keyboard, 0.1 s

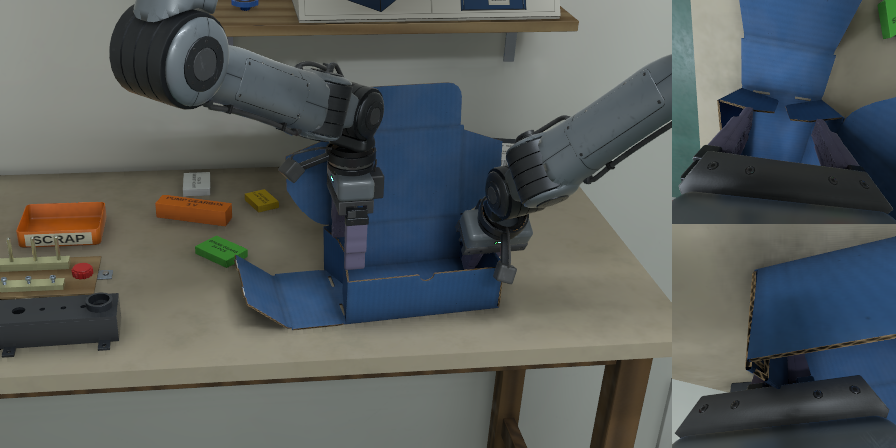R 228 718 1238, -12 85 52, -98 -1 -21, 15. L 30 661 1185, 0 100 1, -19 -1 98, 83. Base. Camera 746, 1 47 88, 100 -2 0

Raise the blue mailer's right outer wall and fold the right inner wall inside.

R> x10 L> z3
